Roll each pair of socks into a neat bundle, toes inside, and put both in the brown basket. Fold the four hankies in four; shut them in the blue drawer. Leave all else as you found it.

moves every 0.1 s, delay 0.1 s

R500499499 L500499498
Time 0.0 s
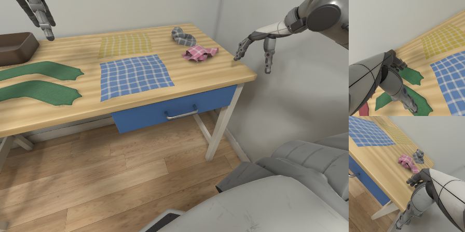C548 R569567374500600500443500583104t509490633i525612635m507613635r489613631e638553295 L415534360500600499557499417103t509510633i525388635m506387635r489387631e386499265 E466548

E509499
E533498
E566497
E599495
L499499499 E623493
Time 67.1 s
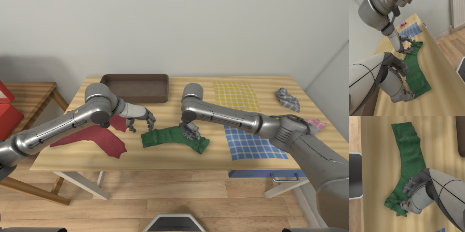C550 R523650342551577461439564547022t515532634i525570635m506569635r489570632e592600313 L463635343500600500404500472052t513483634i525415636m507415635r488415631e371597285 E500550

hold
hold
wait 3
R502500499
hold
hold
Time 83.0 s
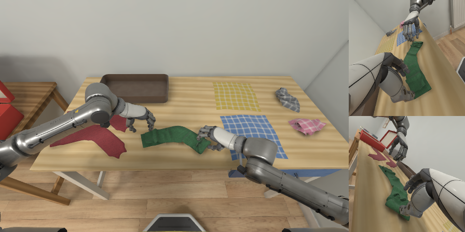C550 R534649333465589528431455556045t514520634i525581635m506581635r488581631e633611246 L463635344500600500404500472052t513483634i525415636m507415635r488415631e371597285 E500550

R499513499498501497500
R499511499
R499507500
hold
R500501499
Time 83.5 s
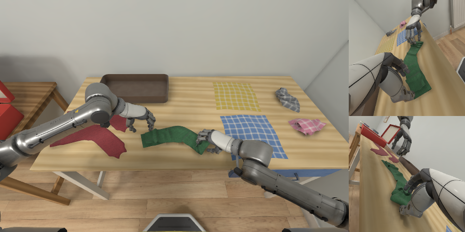C550 R533654333467591527430458558045t514520634i525581635m506581635r488581631e631614246 L463635344500600500404500472052t513483634i525415636m507415635r488415631e371597285 E500550

hold
hold
Rt500502500i500499500m500498500r500498500
R499500500t501505500i500495500m500495500r500495500
Rr500495500
R499500499t501504500i500496500m500495500r500495500
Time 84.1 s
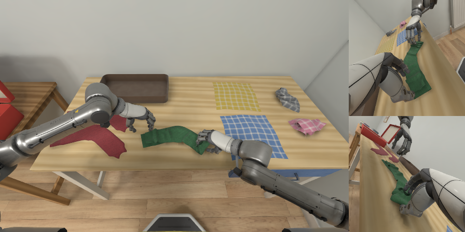C550 R533655333467591527430458558037t514524634i525577635m506577635r488577631e631614246 L463635344500600500404500472052t513483634i525415636m507415635r488415631e371597285 E500550

R500500499t501504500i500496500m500495500r500495500
R500501499i500496500m500495500r500495500
Rt501503500i500496500m500495500r500495500
R499501499t501503500i500496500m500495500r500495500
Rt501503500i500496500m500495500r500495500
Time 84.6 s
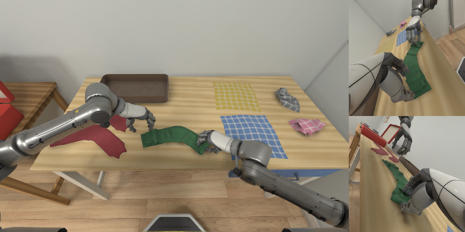C550 R533655333467591527430458558026t515529634i525572635m506570635r489570631e630614246 L463635344500600500404500472052t513483634i525415636m507415635r488415631e371597285 E500550

R500501500t501504500i500495500m500495500r500495500
Ri500495500m500495500r500495500
Rt501504500i500495500m500495500r500495500
R499501499t501504500i500495500m500495500r500495500
Ri500495500m500495500r500495500
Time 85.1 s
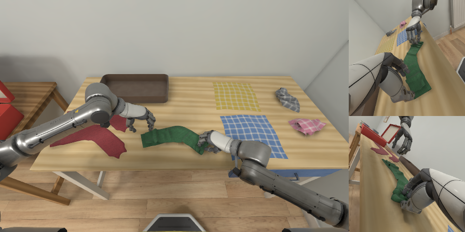C550 R533656333467591527430458558013t516534634i525564635m506562635r489562632e630614246 L463635344500600500404500472052t513483634i525415636m507415635r488415631e371597285 E500550

Rt501504500i500495500m500495500r500495500
R500501500t501504500i500495500m500495500r500494500
Ri500495500m500494500r500494500
Rt501504501i500494500m500494500r500494500
Rt501504500i500494499m500494499
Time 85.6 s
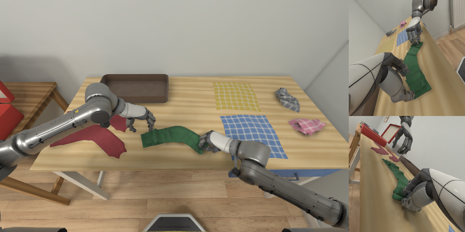C550 R533656334467591527430458558002t517539634i525557636m507555637r489553632e630615246 L463635344500600500404500472052t513483634i525415636m507415635r488415631e371597285 E500550

Rt501505500i500494499
R500500499t501505499i499497499m500496498
Rt501510497i498495498m499494497
Rt502516495i497492497m499492497
Rt502518494i498490496m499492496
Rt502518494
Rt502518494
Rt502518494
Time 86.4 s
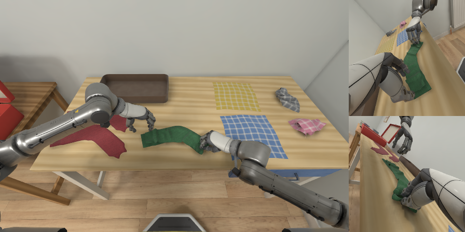C550 R533656334467591527430458558000t517539635i526553635m506555637r489551632e630615246 L463635344500600500404500472052t513483634i525415636m507415635r488415631e371597285 E500550

Rt502518494
R498498500498500498500t502518494i497492497
R496495502496500495500t502518494
R494492504493500491500t502518494
R493489505491500489500t502518494
R493489505490500488500t502518494
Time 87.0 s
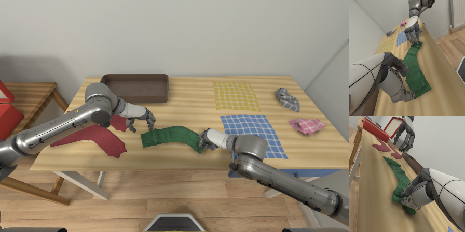C550 R531654335479596518426472561000t517540635i525554636m506554637r489551632e629613257 L463635344500600500404499472052t513483634i525415636m507415635r488415631e371597285 E500550

R493490505490499488500t502518494
R492491505490499488500t502518494
R492491505490500488500t502518494
R493492505490500488500t502518494
R492493505490499488500t502518494
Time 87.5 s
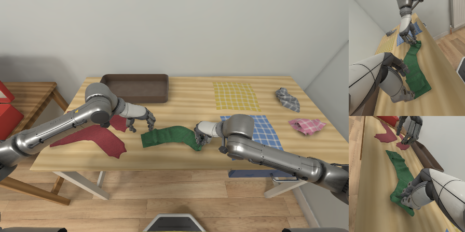C550 R528650337501600499423502563000t517540635i525554636m506554637r489551632e624606279 L463635344500600500404499472052t513483634i525415636m507415635r488415631e371597285 E500550

R492495505490499488500t502518494
R493496505490499487500t502518494
R493497505491499487500t502518494
R492499505491500488500t502518494
R492501504490500488500t502518494
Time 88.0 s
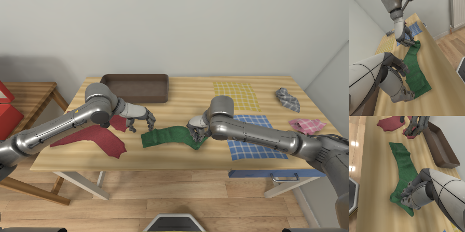C550 R525649339525595481426531559000t517540635i525554636m506554637r489551632e612600299 L463635343500600500404499472052t513483634i525415636m507415635r488415631e371597285 E500550

R493501505490500488500t502518494
R493501505491499488500t502518494
R493501505491499488500t502518494
R493502505491500488500t502518494
R493504504491500488500t502518494
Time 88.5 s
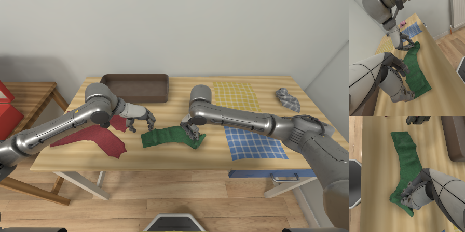C550 R522649342545582464436558550000t517540635i525554636m506554636r489551632e597596313 L463635343500600500404500472052t513483634i525415636m507415635r488415631e371597285 E500550

R493505504491499488500t502518494
R494506504491499488500t502518494
R495505503493500490500t502518494e473491515
R496503501495500493500t502518494e481489512
R499501500t502518494
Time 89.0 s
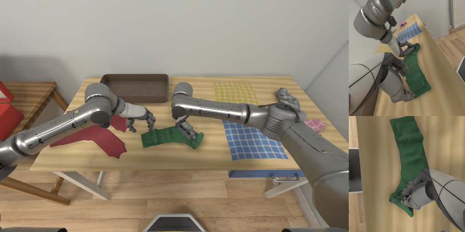C550 R520652343561565453449576539000t517540635i525553636m506554636r489551632e583592321 L463635343500600499404500472052t513483634i525415636m507415635r488415631e371597285 E500550

Rt502518494
Rt502518494
Rt502518494
Rt502518494
R500499500t502518494
Rt502518494
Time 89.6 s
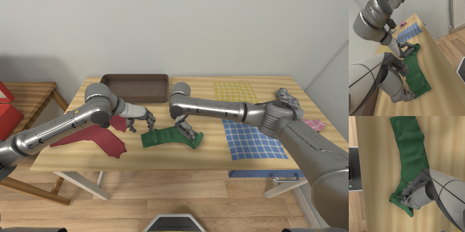C550 R520652344561564453449576539000t517540635i525553636m506554636r489551632e582592321 L463635343500600500404500472052t513483634i525415636m507415635r488415631e371597285 E500550

R499500500t502518494
R498501501t502518494
R497502502t502518494
R497502502t502518494
R498501501t502518494
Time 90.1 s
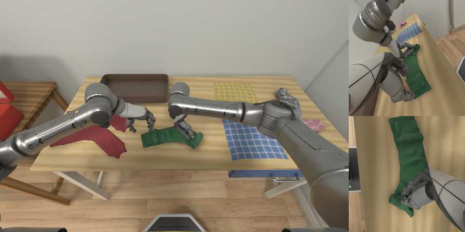C550 R518653345561564453449577539000t517540635i525553636m506554636r489551632e580592322 L463635343500600500404500472052t513483634i525415636m507415635r488415631e371597285 E500550

R499500500t502518494
Rt502518494
Rt502518494
Rt502518494
Rt502518494
Rt502518494
Rt502518494
R502499499t502518494
Rt502518494
Rt502518494
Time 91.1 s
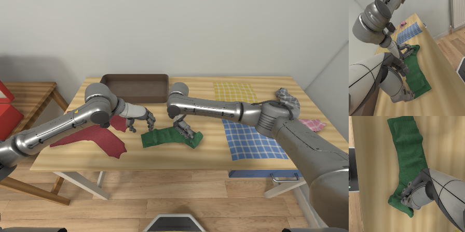C550 R518653345561564453449576539000t517540635i525553636m506554636r489551632e580592322 L463635343500600500404500472052t513483634i525415636m507415635r488415631e371597285 E500550

Rt502518494
Rt502518494
Rt502518494
Rt502518494
Rt502518494
Rt501513495i498495498m500497497r500503500
Rt500504498i499505500m500505499r500509500
Rt499496499i500514501m500512499r500511500
Rt499494500i500512500m500511500r500513500
Ri500509500m500509500r500508500
Ri500502499m500503500
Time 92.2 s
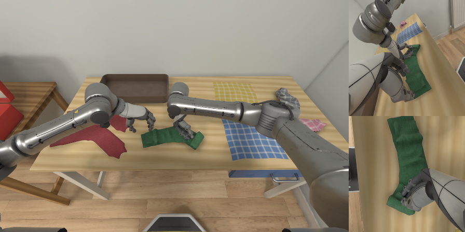C550 R518653345561564453449576539013t516536634i525565636m506565635r489564631e580592322 L463635343500600500404500472052t513483634i525415636m507415635r488415631e371597285 E500550

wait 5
Rm500501501
R500499500501500501500
R499499500501500502500
R498499501502500504500m500501500
R497499501504500505500
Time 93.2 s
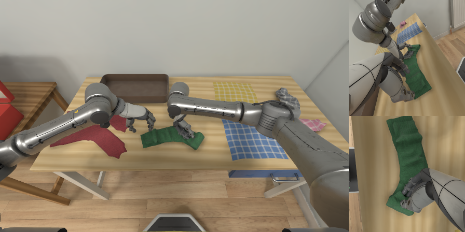C550 R518653346559566454447575540015t516535635i525566635m506566636r489567631e581592321 L463635343500600500404500472052t513483634i525415636m507415635r488415631e371597285 E500550

R497499501505500506500
R497499502504500506500
R497499502504500505500
R497499502504500505500
R497499502504500506500m500499500
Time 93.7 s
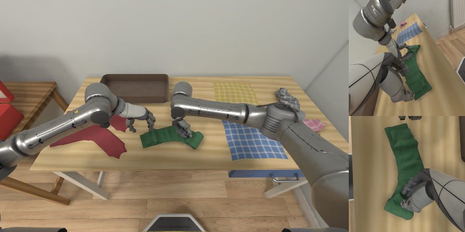C550 R515653347552575460440566546016t516534635i525566635m506567635r489567631e585593319 L463635343500600500404500472052t513483634i525415636m507415635r488415631e371597285 E500550

R497499502505500506500
R497499501504500505500
R498498501504500505500
R498499501504500505500
R498499501503500504500
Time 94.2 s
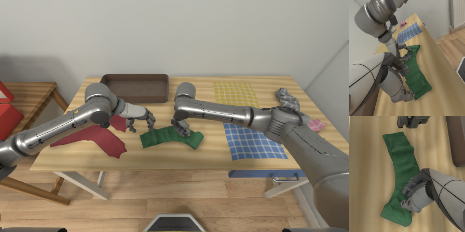C550 R513653349544583466434556551015t516534635i525566635m506566635r489567631e588595317 L463635343500600499404500472052t513483634i525415636m507415635r488415631e371597285 E500550

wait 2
R501500499
hold
R501499499t500499500i500501501m500502500r500502500
R500494500502500502500t499496500i500505501m500505500r500505500
R498489501504500504500t499492500i500508500m500508500r500508500
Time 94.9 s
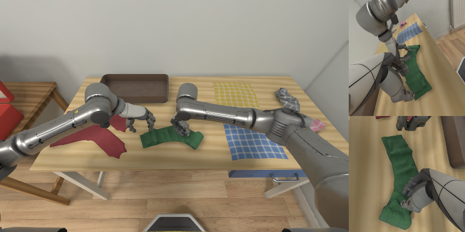C550 R512653349542585468433553552017t516534635i525567636m506567635r488568631e589595317 L463635343500600499404500472052t513483634i525415636m507415635r488415631e371597285 E500550

R498484500506500508500t498490500i500510500m500510500r500510500
R500481499508499511500t498489500i500511500m500511500r500511500
R506482496509499513500t499492500i500509500m500509500r500509500
R511486491509498514500r500505500
R515489488510498514500
